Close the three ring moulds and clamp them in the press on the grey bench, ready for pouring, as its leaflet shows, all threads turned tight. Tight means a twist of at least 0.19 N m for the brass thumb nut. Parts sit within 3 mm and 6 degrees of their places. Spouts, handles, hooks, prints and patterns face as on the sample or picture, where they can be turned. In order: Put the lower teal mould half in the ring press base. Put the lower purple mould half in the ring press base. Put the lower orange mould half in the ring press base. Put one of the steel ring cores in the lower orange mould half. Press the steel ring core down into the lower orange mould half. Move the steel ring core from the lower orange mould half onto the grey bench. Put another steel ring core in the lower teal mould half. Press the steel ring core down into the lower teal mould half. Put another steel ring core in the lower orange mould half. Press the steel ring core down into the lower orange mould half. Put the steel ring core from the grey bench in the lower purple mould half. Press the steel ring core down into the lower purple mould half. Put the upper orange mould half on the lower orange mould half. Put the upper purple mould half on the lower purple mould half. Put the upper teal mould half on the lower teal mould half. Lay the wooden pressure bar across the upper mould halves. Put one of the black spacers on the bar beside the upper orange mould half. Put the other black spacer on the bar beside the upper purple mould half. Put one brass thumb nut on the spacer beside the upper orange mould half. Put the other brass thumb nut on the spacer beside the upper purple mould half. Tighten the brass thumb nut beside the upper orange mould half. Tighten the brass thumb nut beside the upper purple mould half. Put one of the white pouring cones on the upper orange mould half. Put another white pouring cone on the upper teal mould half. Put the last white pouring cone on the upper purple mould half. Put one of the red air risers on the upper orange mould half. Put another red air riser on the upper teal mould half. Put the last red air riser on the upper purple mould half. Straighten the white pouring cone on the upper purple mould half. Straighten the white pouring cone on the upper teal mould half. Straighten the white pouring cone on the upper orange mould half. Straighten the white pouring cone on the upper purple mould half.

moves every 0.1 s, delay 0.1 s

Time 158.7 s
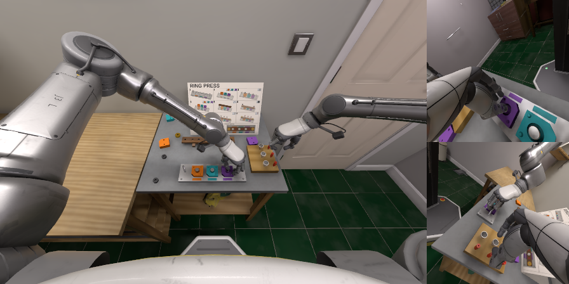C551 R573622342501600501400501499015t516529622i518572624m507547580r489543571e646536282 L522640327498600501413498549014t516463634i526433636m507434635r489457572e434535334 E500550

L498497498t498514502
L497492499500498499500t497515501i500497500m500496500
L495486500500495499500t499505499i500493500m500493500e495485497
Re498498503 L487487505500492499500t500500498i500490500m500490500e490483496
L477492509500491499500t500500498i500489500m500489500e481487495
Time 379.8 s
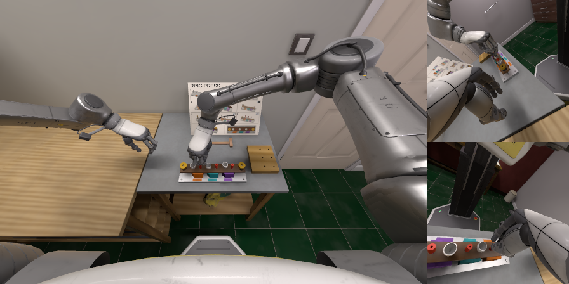C551 R490624329500600500451500413001t517542635i525560635m507560636r489543571e575536334 L429622340500600500400500499035t514475634i526423635m507424635r489457571e363526284 E500550

R481508498e479510503
R491511499
R498509499
R500506499
R501505499
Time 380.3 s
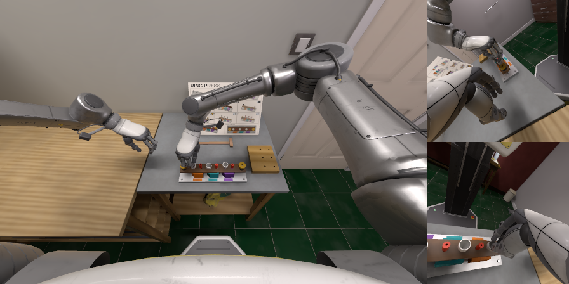C551 R481628328500600500451500413002t517541635i525560635m507559635r489543571e566539335 L429622340500600500400500499035t514475634i526423635m507424635r489457571e363526284 E500550

R501505499
R502506499
R502508500
Rm500501501
hold
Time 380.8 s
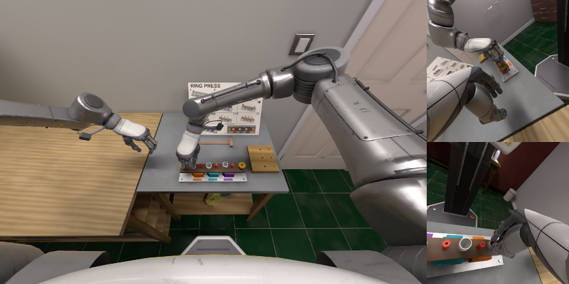C551 R481630329500600500451500413001t517541634i525559635m507559635r489543571e566541336 L429622340500600500400500499035t514475634i526423635m507424635r489457571e363526284 E500550

hold
R502502499m500502501
R502499499
R501495499
R502492499t500498500i501503501m500504502e499495500
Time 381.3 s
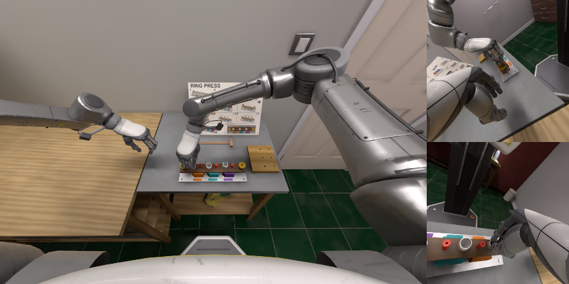C551 R481630329500600500451500413002t517541634i525559635m507559635r489543571e566541335 L429622340500600500400500499035t514475634i526423635m507424635r489457571e363526284 E500550

R505488499500502500500t499495500i500506500m500506500e504491499
R510486499500505500500t499492500i500509500m500508500e512489498
R520488501500507500500t498490500i500510500m500509499e522491497
R532491504500508500500t498489500i500511500m500510500e532491495
R542493506500508501500t498488500i500511500m500511500e540491492
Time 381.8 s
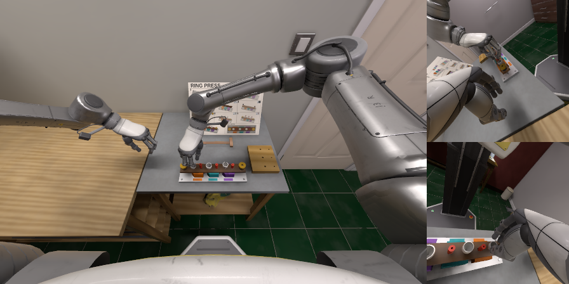C551 R485624329500600500445500416018t516534634i526568636m507568636r489543571e572536334 L429622340500600500400500499035t514475634i526423635m507424635r489457571e363526284 E500550

R548493506500508501500t498488500i500511500m500511500e544491489
R552495506500508500500t498488500i500511500m500511500e546493486
R553496506500508499500t498489500i500510500m500510500e544496484
R553496507499507499500m500507500e544497481
R552496507499507500500e542498479 L501499499
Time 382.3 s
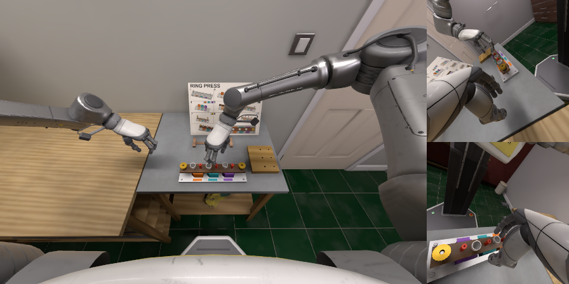C551 R510622333499600501433500426052t513517635i526585636m507585636r489543571e597530327 L429622340500600500400500499035t514475634i526423635m507424635r489457571e363526284 E500550

R552496507500508500500e540497477
R552496506500508499500e537497476
R551496506500508499500e534497475
R548496506500507499500e529497476
R541496506500507499500e524499479
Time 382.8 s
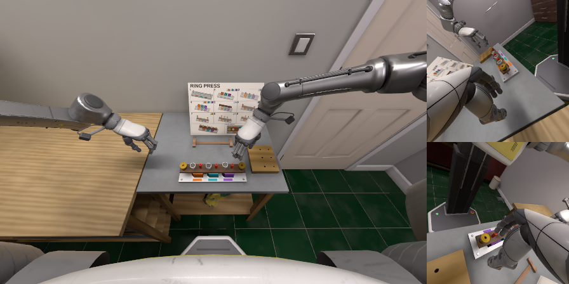C551 R538620337499600500423500437060t512513635i526588636m507589636r489543571e619528314 L429622340500600500400500499035t514475634i526423635m507424635r489457571e362526284 E500550

R534497505500508499500e519499482
R525498503500508500500e514500486
R517499501500507500500e509499490
R508499500
R502499500500502499500
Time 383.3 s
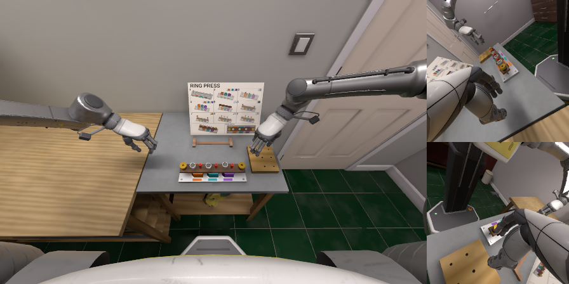C551 R555618340499600500415500448060t512513635i526588636m507589636r489543571e630526303 L429622340500600500400500499035t514475634i526423635m507424635r489457571e362526284 E500550

hold
R500499499500500500500
hold
hold
Rt500503500i500498500m500498500
Rt501506500i500495500m500495500
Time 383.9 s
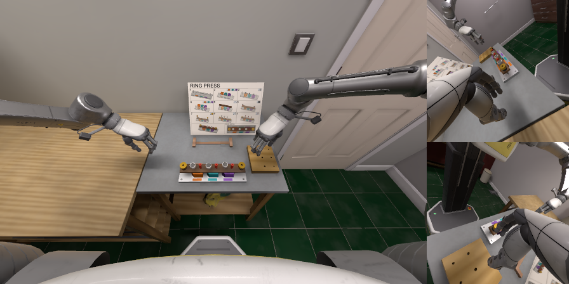C551 R555618340500600500414500449060t512513635i526588636m507589636r489543571e630526303 L429622340500600500400500499035t514475634i526423635m507424635r489457571e362526284 E500550

Rm500495500
Rt501504500i500495500m500495500
Rt501504500i500495500m500495500
Rt501504500i500495500m500495500
Rt501504500i500494500m500495500
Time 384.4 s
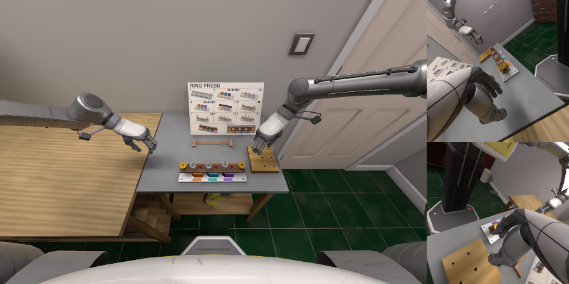C551 R555618340500600500414500449045t513520635i526581636m507581636r489543571e630526303 L429622340500600500400500499035t514475634i526423635m507424635r489457571e362526284 E500550

Rt501505500i500494500m500495500
Rt501505500i500494500m500495500
Rt501505500i500494500m500495500
Rt501505500i500494500m500495500
Rt501505500i500494500m500495500
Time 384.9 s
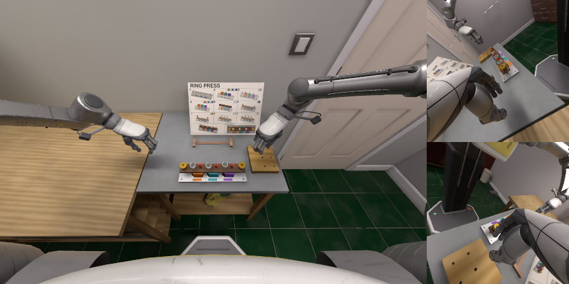C551 R555618340500600500414500449030t515527635i526572636m507573636r489543571e630526303 L429622340500600500400500499035t514475634i526423635m507424635r489457571e362526284 E500550

Rt501505500i500494500m500494500
Rt501505500i500494500m500494500
Rt501505500i500494500m500494500
Rt501505500i500494500m500494500
Rt501505500m500494500
